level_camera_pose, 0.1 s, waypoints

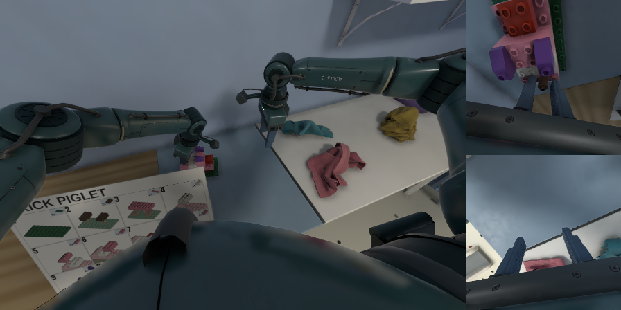R 106 394 410, -1 100 0, -12 0 99, 60. L -179 521 419, -31 95 10, -32 0 -95, 24. Base. Head -15 50. Camera 1364, 0 77 64, 100 0 0
R526599352499600500488500599060 L455630355469595510468500405024 B500500500 E500500

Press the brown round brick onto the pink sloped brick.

R526598352499600501488499599060 E501499
